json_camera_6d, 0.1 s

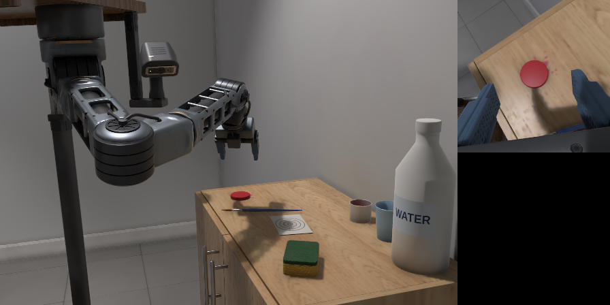R 29 3 1245, 12 62 78, 98 2 -17, 80. Camera 428, -3 -97 -22
{"arm": {"position": [0.029, 0.003, 1.245], "rotation": [0.123, -0.786, 0.606, 0.985, 0.022, -0.172], "gripper": 0.080}}

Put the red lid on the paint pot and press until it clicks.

{"arm": {"position": [0.036, 0.017, 1.267], "rotation": [0.071, -0.806, 0.588, 0.992, -0.004, -0.125], "gripper": 0.080}}
